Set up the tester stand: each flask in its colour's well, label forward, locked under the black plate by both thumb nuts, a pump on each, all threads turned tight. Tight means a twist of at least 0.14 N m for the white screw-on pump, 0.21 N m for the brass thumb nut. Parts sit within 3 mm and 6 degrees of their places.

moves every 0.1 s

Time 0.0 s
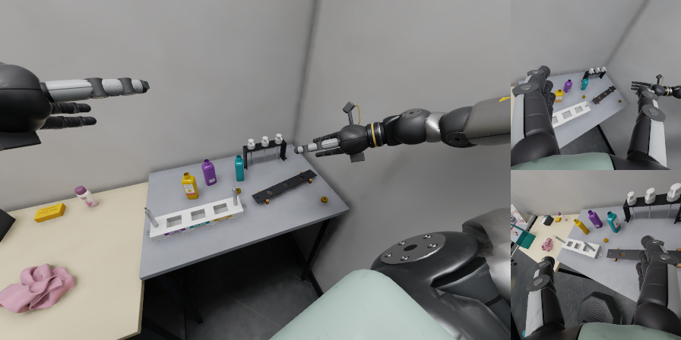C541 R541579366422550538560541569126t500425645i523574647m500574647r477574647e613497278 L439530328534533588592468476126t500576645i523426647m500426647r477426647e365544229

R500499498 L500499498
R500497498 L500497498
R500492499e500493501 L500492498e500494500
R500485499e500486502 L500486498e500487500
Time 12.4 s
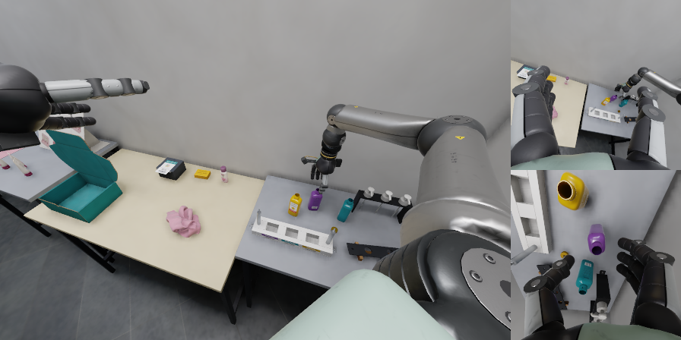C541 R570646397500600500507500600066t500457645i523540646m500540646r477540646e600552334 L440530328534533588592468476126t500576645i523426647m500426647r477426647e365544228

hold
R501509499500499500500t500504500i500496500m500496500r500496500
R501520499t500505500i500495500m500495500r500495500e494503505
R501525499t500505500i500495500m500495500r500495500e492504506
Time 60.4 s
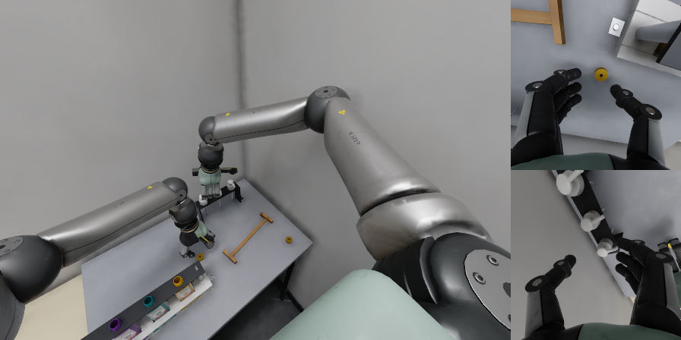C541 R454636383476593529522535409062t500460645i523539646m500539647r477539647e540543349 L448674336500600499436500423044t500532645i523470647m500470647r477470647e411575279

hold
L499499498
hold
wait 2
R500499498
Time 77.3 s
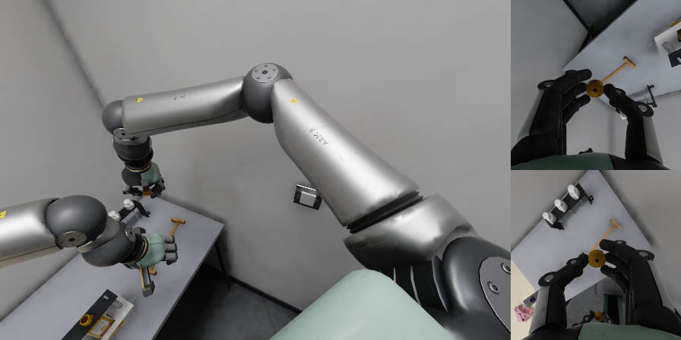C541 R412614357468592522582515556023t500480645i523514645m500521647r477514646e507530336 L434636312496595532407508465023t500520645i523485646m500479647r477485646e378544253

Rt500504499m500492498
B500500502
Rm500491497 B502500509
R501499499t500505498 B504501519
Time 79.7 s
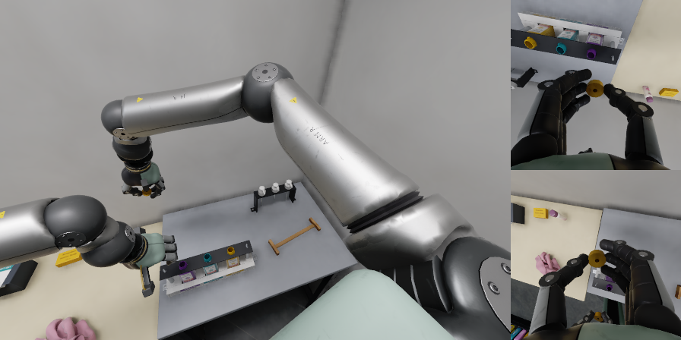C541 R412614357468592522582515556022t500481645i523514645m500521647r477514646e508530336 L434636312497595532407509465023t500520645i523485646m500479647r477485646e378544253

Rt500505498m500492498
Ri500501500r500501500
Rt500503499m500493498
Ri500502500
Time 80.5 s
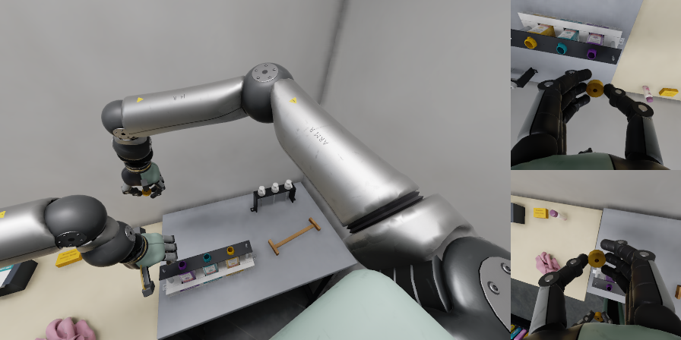C541 R412614357468592522582515556023t500480645i523515645m500521647r477515646e507530336 L434636312496595532407509465023t500520645i523485646m500479647r477485646e378544253

hold
R508502498500499500500t500507498m500491498
R520508495501497499500
R534515493503494497500t500506498
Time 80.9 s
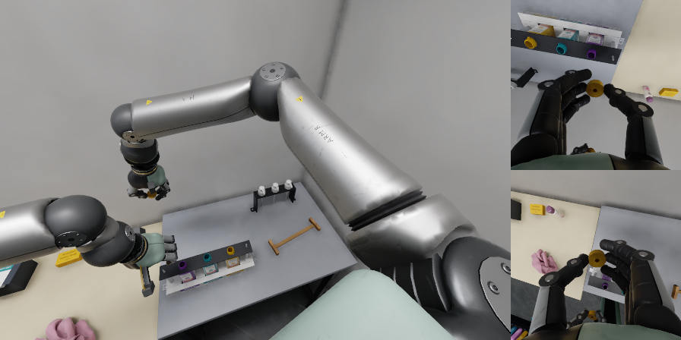C541 R418617356469592522580513558023t500481645i523515645m500521647r477514646e511530338 L434636312497595532407509465023t500520645i523485646m500479647r477485646e378544253

R546520490503492496500t500505498m500492497
R552523488503491496500t500504499i500501500m500492498r500501500
R553524488503491496500t500503499
R553525488503490495500
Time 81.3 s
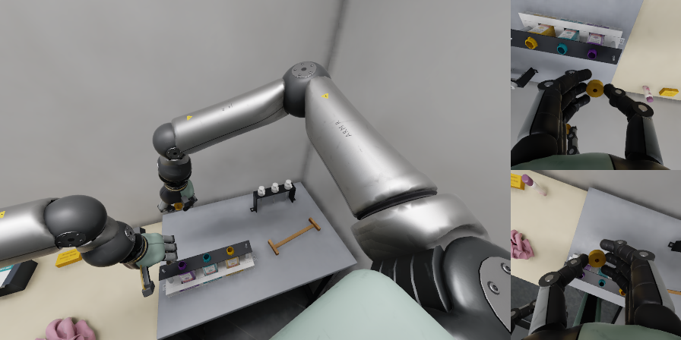C541 R436626352471593523573506568023t500481645i523515645m500521647r477514646e525531344 L434636312496595532407508465023t500520645i523485646m500479647r477485646e377544253

R553525488503490495500m500491497
R552524488503491495500t500504499
R551524488502491494500t500505498
R552524488500490493500t500506498i500499500r500499500e526506504 L499502500499494498500
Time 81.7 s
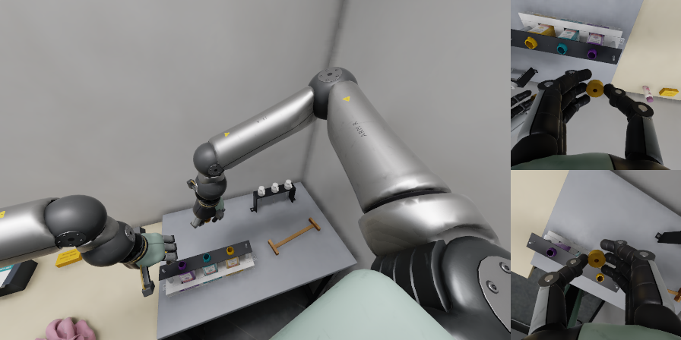C541 R462638346476594523561497579023t500480645i523516645m500520647r477515646e539534348 L433636312496595532407509464023t500520645i523485646m500479647r477485646e377544253

R552525488498490492500 L494509502496483494500
R552524489496490490500t500507498m500491497 L489516503493470491500
R551525489493490488500 L485522505491460488500
R549524489490491487500t500506498e525520503 L482525506490453488500
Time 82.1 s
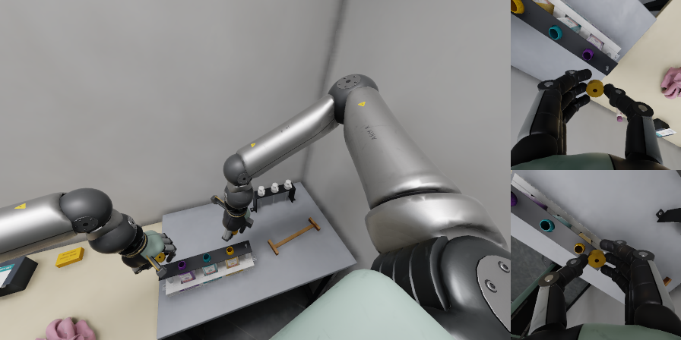C541 R482649342486598514549495587023t500480645i523515645m500520647r477514646e551538350 L429643314497598522431514429023t500520645i523485646m500479647r477485646e377550254

R544521490489491487500m500492498e514516501 L482526506490452490500e507515510
R535520492491493490500e509513501 L484525506490453493500e510507513
R520518495495496494500t500505499r500501500 L484522505490456495500e511510515
R510514497497498497500i500501500m500492498 L487521504492464497500e510513511
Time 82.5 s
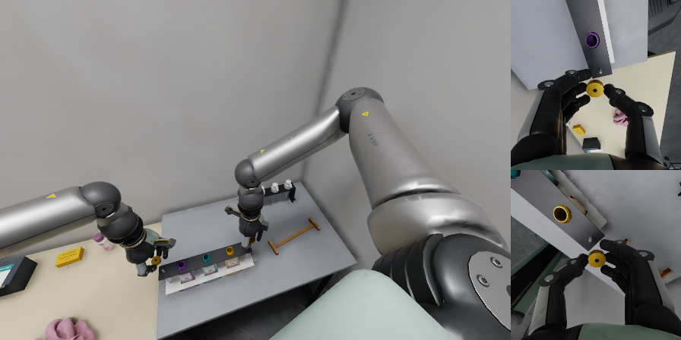C541 R497658338500600500539500592023t500480645i523515645m500521647r477514646e557544350 L421654316499600503502503400023t500520645i523485646m500479647r477485646e381554258

R503506498t500504499 L492521501496478499500e507516507
R499500498m500493498 L496515500498490500500e505511504
L499507498
Rt500504499 L500501498501499500500
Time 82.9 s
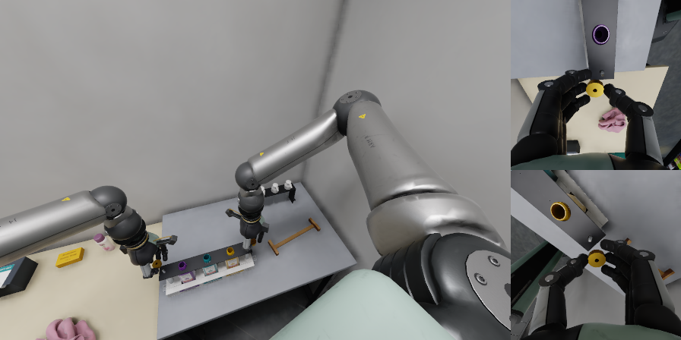C541 R498660338500600499539500592023t500480645i523515645m500521647r477515646e556546350 L420661316500600499516499401023t500520645i523485646m500479647r477485646e383560260

L501498499501500500500
hold
L500499499
hold
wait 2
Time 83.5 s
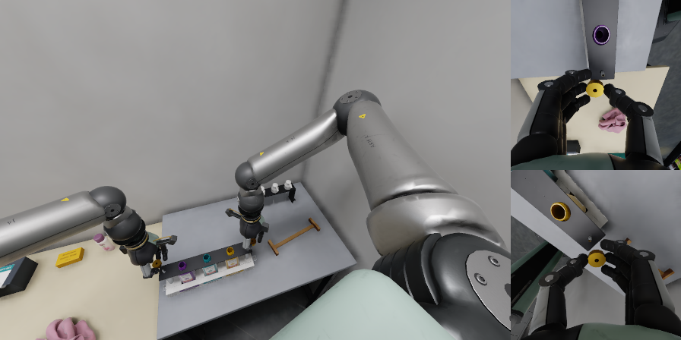C541 R498660338500600500539500592023t500480645i523516645m500521647r477515646e556546350 L419661317500600500516500401023t500520645i523485646m500479647r477485646e383560260

hold
hold
R499499499
L499499499
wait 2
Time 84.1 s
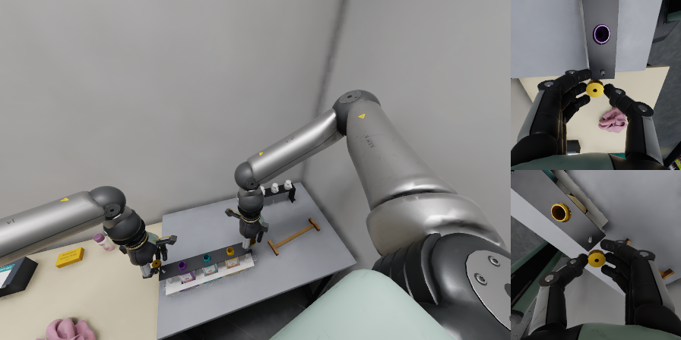C541 R497660338500600500539500592023t500480645i523516645m500521647r477515646e556546350 L419661317500600500516500401023t500520645i523485646m500479647r477485646e383560260

hold
R494502498 L505502495
R487504498 L509506492
R486505498 L509507492
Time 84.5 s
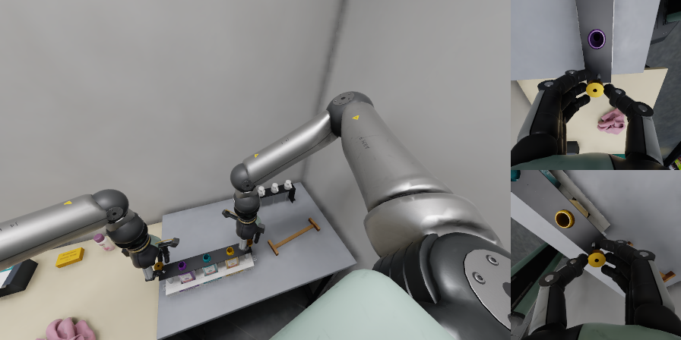C541 R494662338500600500539500592023t500480645i523516645m500521647r477515646e553546350 L421663315500600500516500401023t500520645i523485646m500479647r477485646e382561260

R489505498 L506507494
R494506498 L504506496
R499505499 L502504498
R501502499 L501502499
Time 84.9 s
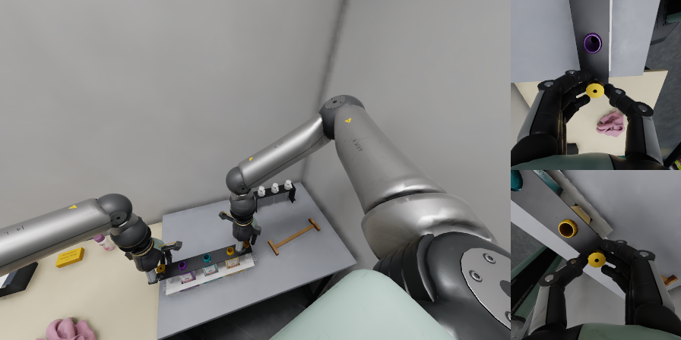C541 R492664338500600500539500592023t500480645i523516645m500521647r477515646e549548351 L423665314500600500516500401023t500520645i523485646m500480647r477485646e383563260

hold
hold
L500496498
L500491498
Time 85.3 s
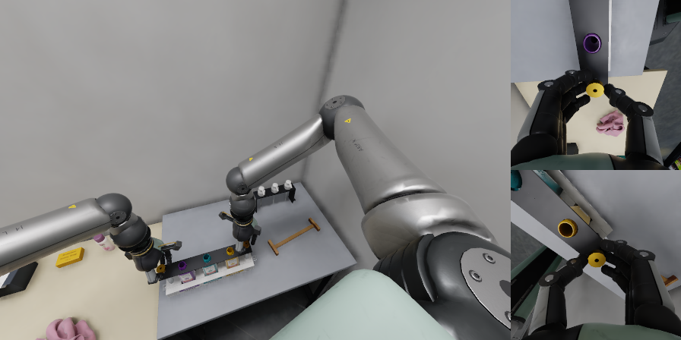C541 R492664338500600500539500592023t500480645i523516645m500521647r477515646e549549351 L423664314500600500516500401023t500520645i523485646m500480647r477485646e383563260

L496491499
L492493499
L490496499
L490498499
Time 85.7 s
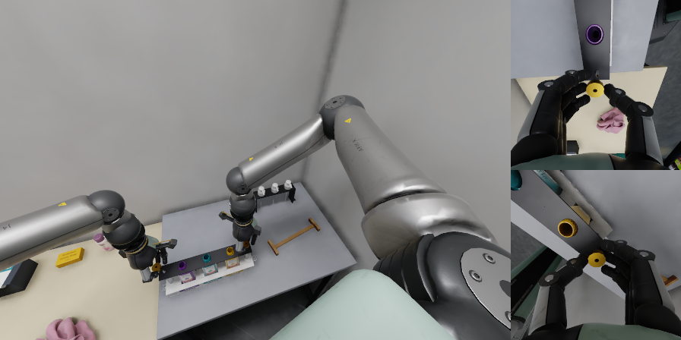C541 R492664338500600500539500592023t500480645i523516645m500521647r477515646e549548351 L419662314500600500516500401023t500520645i523485646m500480647r477485646e381561259

L494499499
hold
L500499499
hold
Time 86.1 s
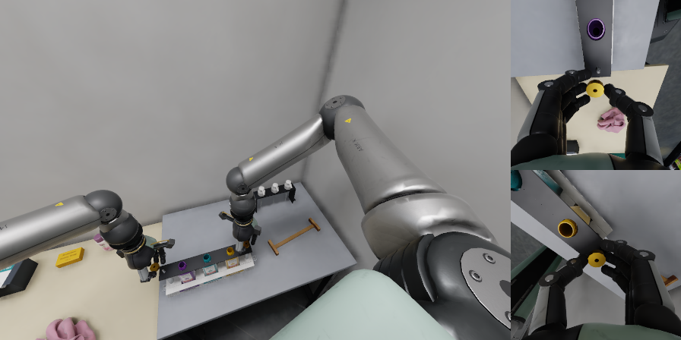C541 R492664338500600500539500592023t500480645i523516645m500521647r477515646e550548351 L418662314500600500516500401023t500520645i523485646m500480647r477485646e381561258

hold
L506503498500500502500
L511506498500500503500
L512506498500500503500
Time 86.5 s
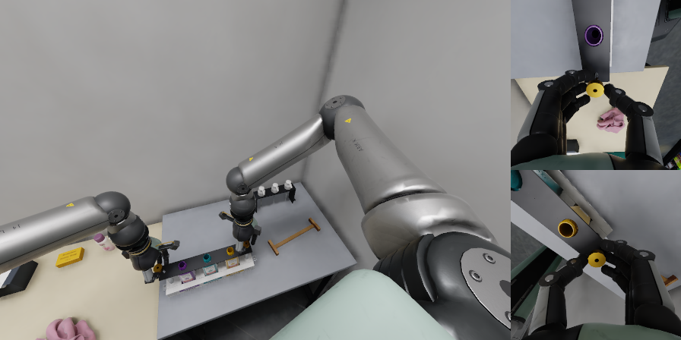C541 R492664338500600500539500592023t500480645i523516645m500521647r477515646e550548351 L421664314497600500516500401023t500520645i523485646m500480647r477485646e383562260

L508505499
L505505499500500501500
L501505498
L500504498
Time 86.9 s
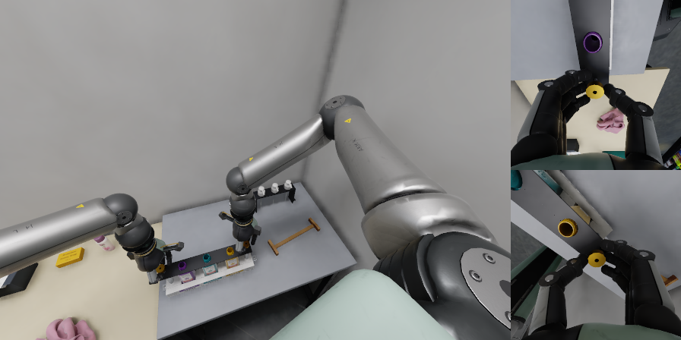C541 R492664338500600500539500592023t500480645i523516645m500521647r477515646e549549351 L422665314496600500516501401023t500520645i523485646m500480647r477485646e384563262

hold
hold
L499495498
L497489498e499491501
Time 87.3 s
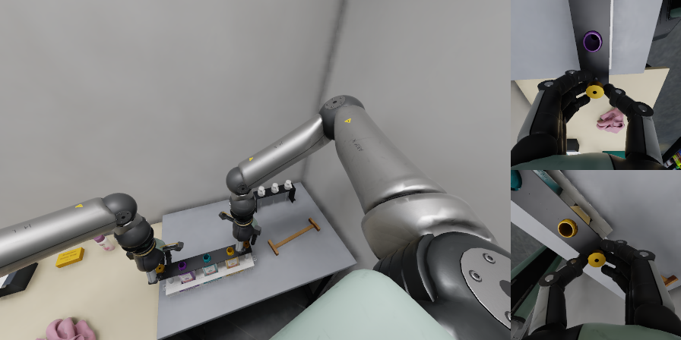C541 R492664338500600500539500592023t500480645i523516645m500521647r477515646e549549351 L422665314496600500516501401023t500520645i523485646m500480647r477485646e384563262

L492489499
L488493500
L490497499
hold
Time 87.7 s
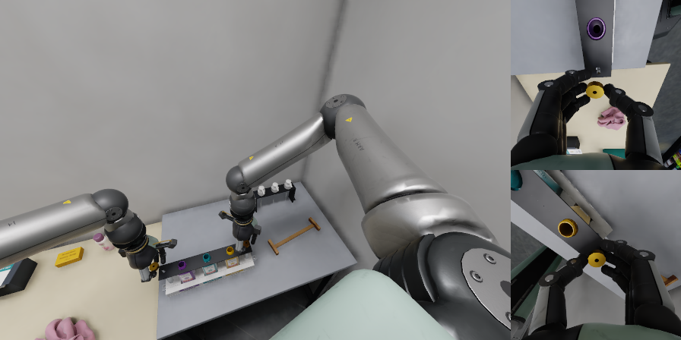C541 R492663338500600500539500592023t500480645i523516645m500521647r477515646e550548351 L418661314496600500516501401023t500520645i523485646m500480647r477485646e383559260

hold
L501500499
hold
hold
hold
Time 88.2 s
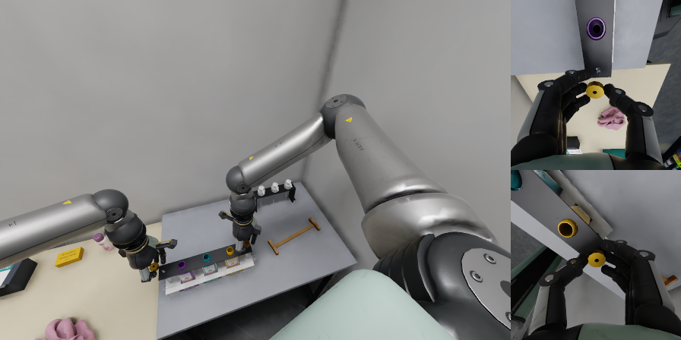C541 R492663338500600500539500592023t500480645i523516645m500521647r477515646e550548351 L418662314496600500516500401023t500520645i523485646m500480647r477485646e383559260

L507502498500500502500
L513504498499500503500
L514506498499500503500
L510506499500500503500
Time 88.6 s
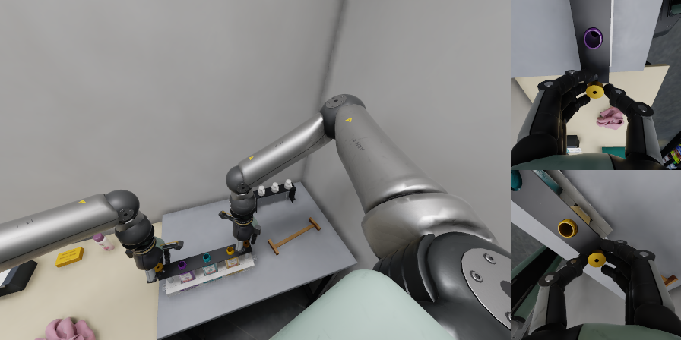C541 R492663338500600500539500592023t500480645i523516645m500521647r477515646e550548351 L422663314492600499516500401023t500520645i523485646m500480647r477485646e386561264

L506506498
L502505498
hold
hold
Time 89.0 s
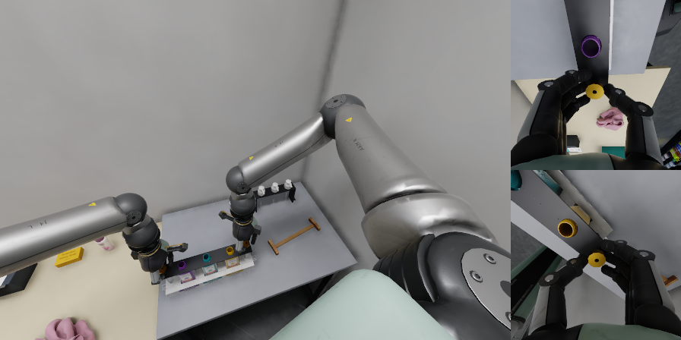C541 R492663338500600500539500592023t500480645i523516645m500521647r477515646e550548351 L424666314491600499516500401023t500520645i523485646m500479647r477485646e387562265

hold
Lm500506499
hold
hold
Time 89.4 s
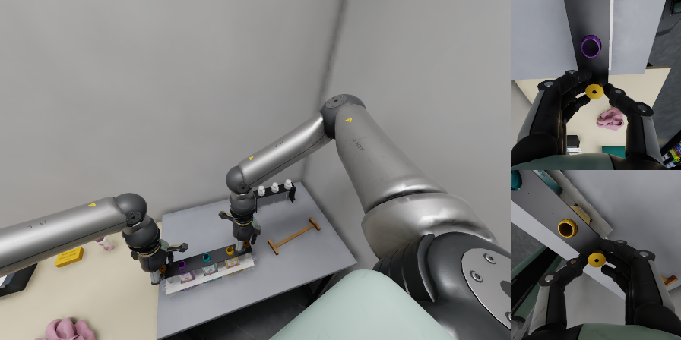C541 R492663338500600500539500592023t500480645i523516645m500521647r477515646e550548351 L424666314491600499516500401023t500520645i523485646m500479647r477485646e387562265

R500502498 L500502499t500497499i500499500r500499500
R500504499 L500504499m500506498
R500505499 L500505499
R500505498 L501504499
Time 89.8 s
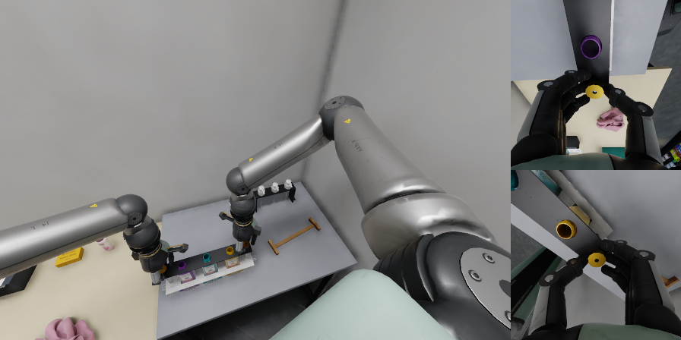C541 R492665338500600500539500592023t500480645i523516645m500521647r477515646e549549351 L424667314491600499516500401023t500520645i523484646m500479647r477484646e388563265

L501503498t500496499m500506498
Lt500493498i500501500m500507498r500501499
Lt500492497r500502499
L501502498499500500500m500508498
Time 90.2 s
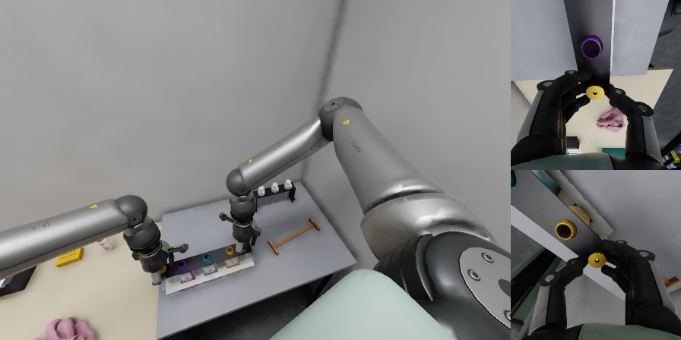C541 R491666338500600500539500592023t500481645i523516645m500521647r477515646e549550351 L424668315491600499516501401022t500520645i523485646m500480647r477485645e387563265

Rt500503499m500493498r500501500 Lt500492497
Lt500491497i500502500m500509498r500502500
R500500499500504500500m500491497 L501502498499504500500t500489496m500510497
R500500499500523500500t500506498i500499500m500490497r500498500 L500502497498523499500t500487496i500503500m500511497r500503500
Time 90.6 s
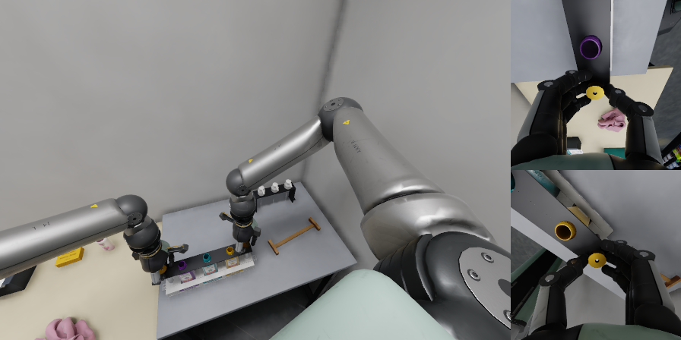C541 R491666338500600500541500591023t500481645i523516645m500521647r477515646e549550351 L424668314491600499514500401022t500520645i523486645m500480647r477486645e388563265

R500500499501544500500t500507498i500498500 L500502497497544498500r500502499e500491501
R499500499501554500500t500508497m500489497 L499502497497553497500t500489496i500501500
R499500499500556500500 L499502498497556497500t500490497i500499501m500509498e500486501
R500500500500556500500t500506498m500491498 L499501498497557497500t500496498i500498500m500507498r500497501
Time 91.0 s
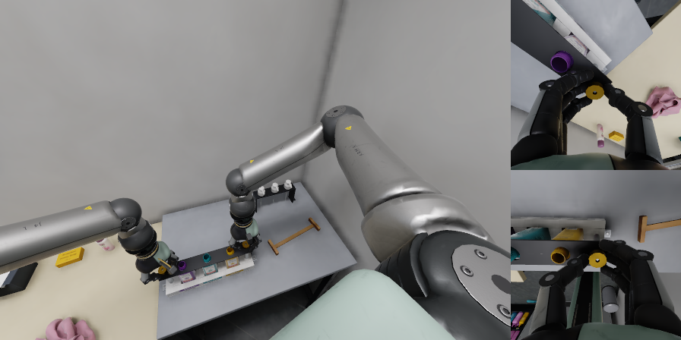C541 R491666338500600500595500531022t500482645i523514645m500522647r477513646e551554351 L423668314496600500437497422022t500519645i523487646m500480647r477489644e386558265

R500500500500555500500t500505499i500501500e503507500 L499501498498556497500t500495498
R500500499500555499500t500504499r500501500 L499501498499556498500i500499500
R500499499500555499500m500492498 L498501499499556498500t500492497m500508498r500499500e505486505
R500499499501556500500t500504499 L498501499499557499500t500488496i500502499m500510497r500502499
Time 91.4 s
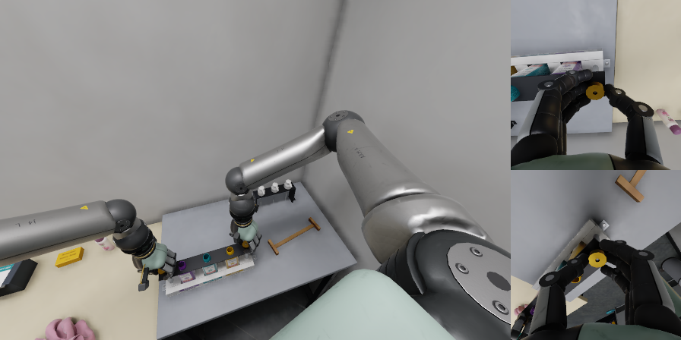C541 R491666339501600500586499450023t500481645i523515645m500522647r477514646e553558351 L422668314500600500400500495022t500520645i523486646m500480646r477486645e387553265

R500500499501555500500t500503499 L499500499500556500500t500487496i500503499m500511497r500503499
R501500499500554500500m500491498 L499500500500555500500i500503499
R500499499500556500500 L499500500500556500500m500512497e506495505
R500499499500555500500 L500500500501555500500t500491497m500510498e501503501
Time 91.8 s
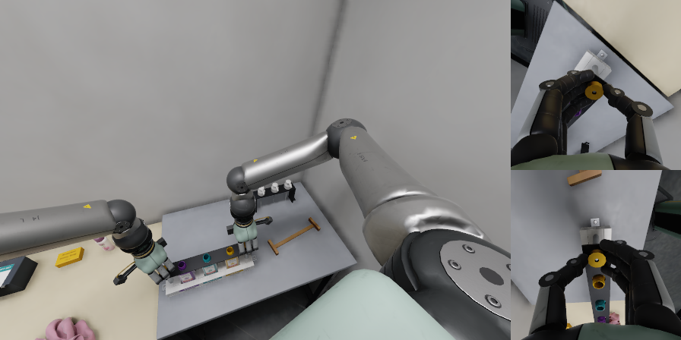C541 R492666339500600499532499405023t500480645i523515646m500521647r477514646e555562350 L422668314500600499422501563022t500518645i523488645m500479647r477488645e389548267

R500499500500556500500t500505498m500491497 L500500500501556501500t500492497i500499500r500499500e502502502
R500500499500556500500 L500501500500556501500t500493498m500510498e503502503
R500499499501555499500 L501501500500554501500t500494498i500498501m500509498r500498501e503503503
R500499499501556499500t500506498 L501501500500555500500e502500502
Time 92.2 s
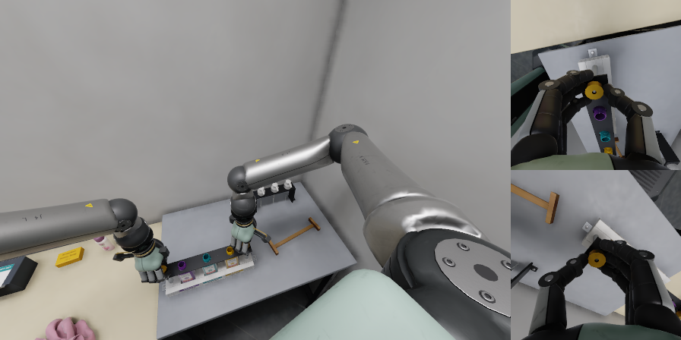C541 R492666339500600500442500419023t500480645i523515646m500521647r477514646e557566350 L422668315500600499504501600022t500519645i523487645m500478647r477487645e389548268

R500500499500555500500t500508498i500499500m500490498r500499500e500500500 L501501500501555500500e502502502
R500499499500554500500t500508497m500490497e499495501 L501500500501555501500e502501502
R500499499500556500500 L501500500501556501500t500495498e502501502
R500499499500555500500r500499500 L501500500501555500500r500499500e501501501
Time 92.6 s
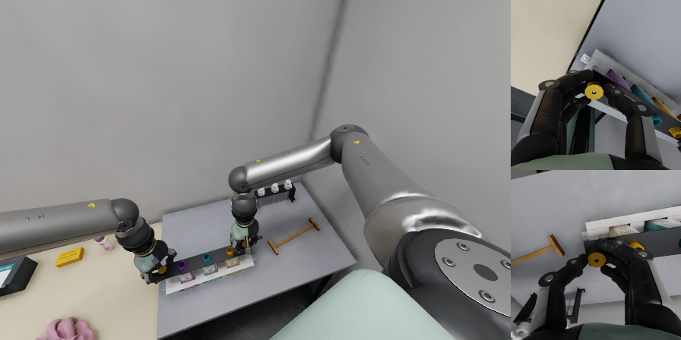C541 R492666339499600499401499488022t500481645i523514645m500521647r477513646e558566350 L423668315499600500577501564022t500519645i523487645m500478647r477487645e390548268

R500499499500555500500t500506498m500493498e498499500 L502501499500556500500t500496499m500507499e501501501
R500499498501556499500t500502500m500497500e496497501 L502500499501556500500t500499500m500502500r500499500e501503500
R500499498501547499500t500499500i500501500m500501500r500501500 L501500499501547500500t500501500m500500499r500501500
R500498499500508500500r500502500 L500497499500508500500i500499500m500500499r500499500
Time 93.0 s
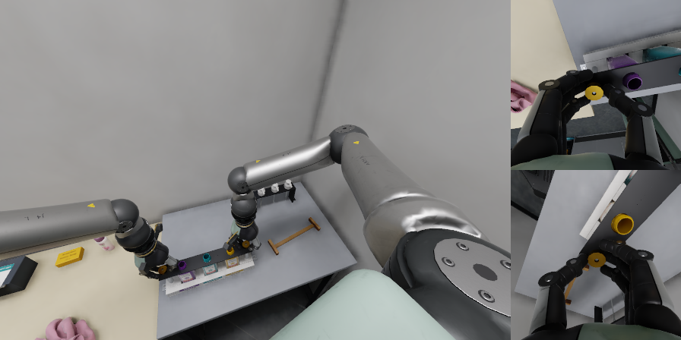C541 R492666338500600500416500554025t500479645i523514645m500522647r477513646e558566350 L423668315500600500600500499025t500520645i523487645m500477647r477486645e391547268

R500497500500468500500t500499500i500502500e499495501 L499495499500468500500t500501500i500498500m500500499
R500498500500449500500t500499500i500502500m500501500r500502500 L499496499500448500500t500501500m500499500r500498500
R499499498500445500500t500497500i500504500m500503500r500504500e495490502 L499498498500445499500t500504500i500496500m500497500r500497500
R500499498499444500500t500494499i500508500m500506499r500509500 L498499497500445499500t500507500i500492501m500494500r500492501
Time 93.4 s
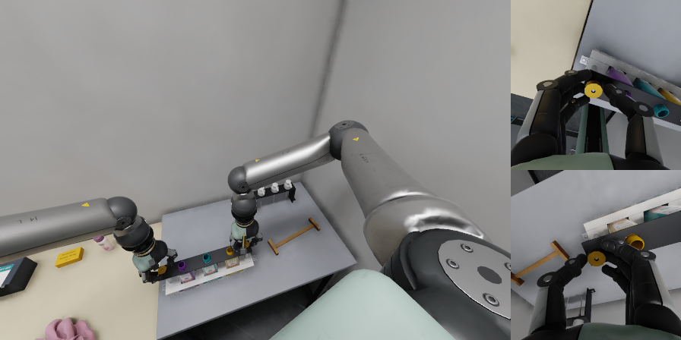C541 R492665338500600500402500482029t500477646i523517645m500524647r477516646e557563350 L423667315500600500573500568029t500522645i523484646m500475647r477484646e388551266

R499498499500444500500i500508501m500504500r500509501 L498499497500445500500t500506500i500491501r500492501
R500499499500446500500t500497500m500501500e494493501 L499500498500445500500m500498500r500493501
R500500499500444500500t500499500m500499500 L500500498500444500500m500502500
R500500499500445500500i500502500e493492501 L499499498500445500500i500498500m500503500
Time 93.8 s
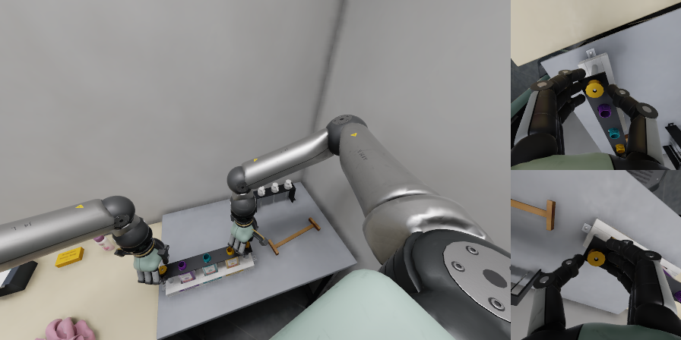C541 R492665338500600500447500415035t500473645i523524646m500526647r477524647e555560350 L422667315500600500499500600036t500526645i523476646m500472647r477476647e385558263

R500499499500445500500r500501500 L500499498500445500500m500503500e499509498
R499499499500445500500i500501500 L500500498500445499500r500499500
R500499498499446500500e491489501 L500500498500446499500
R500499498499446500500 L501499498500445500500
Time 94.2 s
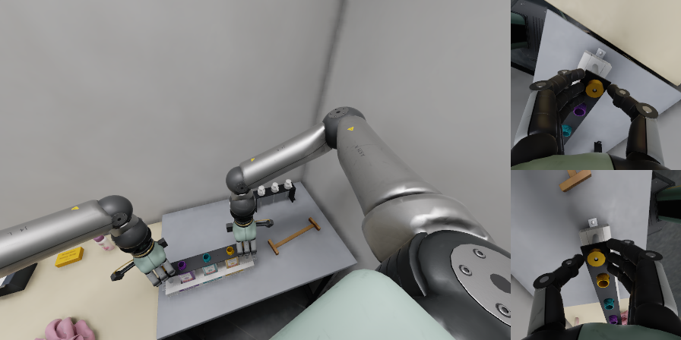C541 R492665338501600499517499401035t500473645i523525646m500526647r477525647e552555351 L422667314500600500433500574034t500527645i523475646m500474647r477476647e383563260

R500499499500445501500 L501499498500446500500e501510499
R500499498500445501500 L501499498500446499500e501505500
R500500498500446500500 L502499498500445499500e501504500
R500500499500445500500e496498500 L501500498500445500500e502501502
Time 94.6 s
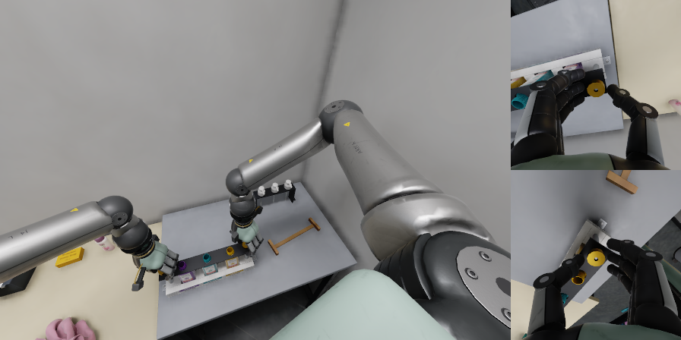C541 R492666338501600500584499445035t500473645i523525646m500526647r477525647e550551351 L423667314500600500400500501034t500527645i523475646m500474647r477475647e383567260

R500499499500444501500e501502500 L500500499500445500500e501500501
R501499499500445500500 L501499500500445499500e502499503
R501499499500445500500e499503500 L501499499500444499500
R500499499500444500500 L500499499500444499500e502499503
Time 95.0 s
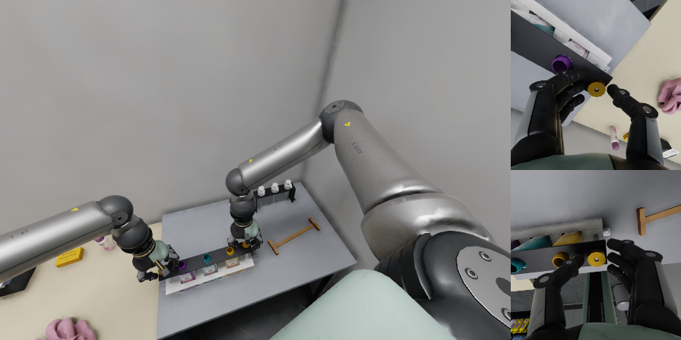C541 R492665338501600500597499525035t500473645i523525646m500526647r477525647e550551351 L423667315500600500432500426034t500527645i523475646m500474647r477475647e383567260

R501500499500445500500t500502500i500499500m500498500r500498500e499500500 L500500499500445499500t500498500i500501500m500503500r500502500
R500499499500446501500t500505500i500496500m500494500r500495500e502503500 L500498500500446500500t500495500i500505500m500506500r500505500e502500502
R500499499499449500500t500505500 L500500498499449500500e502499502
R501499499500468500500t500505500i500496500m500494500r500495500 L500498500500468500500t500495500i500505500m500506500r500505500
